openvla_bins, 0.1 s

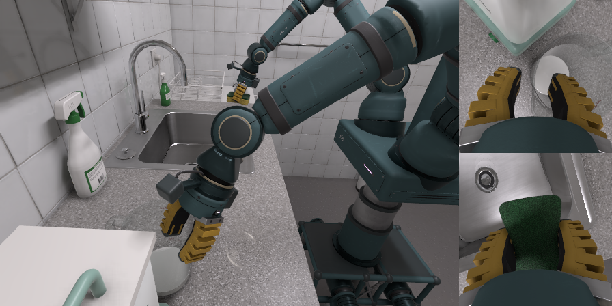R 39 -252 1080, -37 75 55, 23 -49 84, 48. L -77 138 386, -46 86 20, -63 -48 61, 36. Camera 1376, 4 -86 -52

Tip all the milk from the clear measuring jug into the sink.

128 128 128 128 128 128 131 125 133 129 128 128 128 102
